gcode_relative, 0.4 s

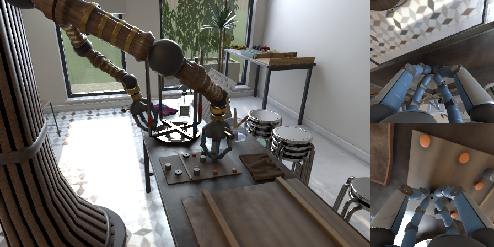R 737 -158 31, 0 0 -100, -86 51 0, 25, tips 0 -23 178, 21 1 178, -1 22 178, -23 -1 178. L 493 219 35, 35 -16 -92, -31 91 -27, 16, tips 0 18 179, 18 0 179, 0 -18 179, -18 0 179. Base. Camera 301 -1199 685, 24 88 -40, 96 -26 1

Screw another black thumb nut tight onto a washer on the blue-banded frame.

T1 G91 G1 X-17.4 Y8.7 Z40.4 A0.0 B-0.1 C-1.0 S10.4
T1 M100 (index) 0.9 -0.6 0.3
T1 M100 (middle) 0.6 1.1 1.0
T2 G91 G1 X0.0 Y0.0 Z0.0 A0.0 B0.0 C0.0 S17.9
T2 M100 (middle) 1.6 0.2 1.2
